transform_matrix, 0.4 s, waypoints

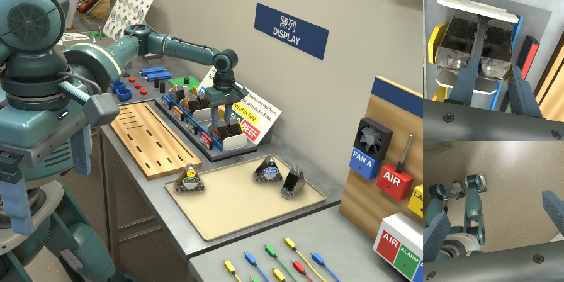R 324 -330 412, 0 0 -100, 0 -100 0, 110. L 337 511 99, 0 0 -100, -71 -71 0, 35. Base. Camera 591 -670 725, -20 84 -50, 96 27 7
right matrix: 1.000 0.000 0.000 0.324 0.000 -1.000 0.000 -0.330 0.000 0.000 -1.000 0.412; gripper: 0.110
left matrix: 0.708 -0.706 0.003 0.337 -0.706 -0.708 0.001 0.511 0.001 -0.003 -1.000 0.099; gripper: 0.035
base: 0.000 0.000 0.000

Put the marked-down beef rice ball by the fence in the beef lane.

right matrix: 1.000 0.000 0.000 0.324 0.000 -1.000 0.000 -0.331 0.000 0.000 -1.000 0.412
left matrix: 0.716 -0.698 -0.002 0.337 -0.698 -0.716 0.002 0.511 -0.003 0.000 -1.000 0.097; gripper: 0.032
